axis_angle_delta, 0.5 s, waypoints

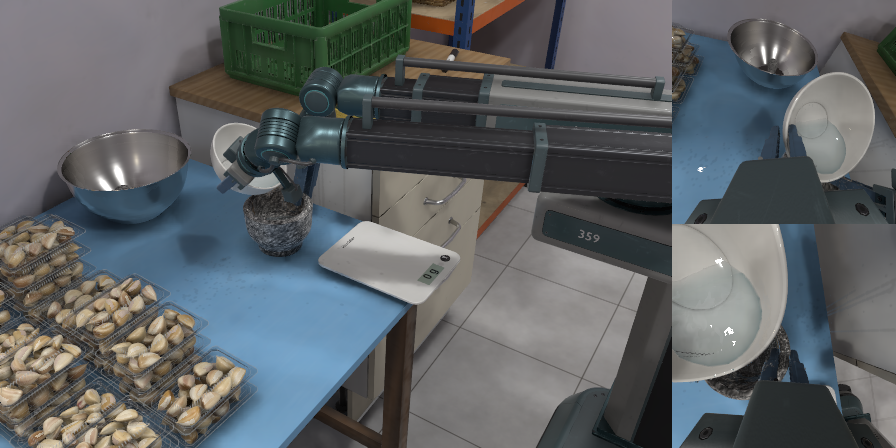R 203 -725 87, -4 -25 -97, -97 25 -2, 14. L 331 -791 159, -22 -72 -66, -95 -1 32, 12. Camera 1052 -56 746, -68 -47 -56, -57 82 -1

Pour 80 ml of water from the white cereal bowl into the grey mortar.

right position: -0.2 0.0 0.0; rotation: 0.22 0.93 -0.30 1.2; gripper: 0.0
left position: -0.1 0.3 -0.2; rotation: 0.43 0.65 0.63 4.5; gripper: 0.0
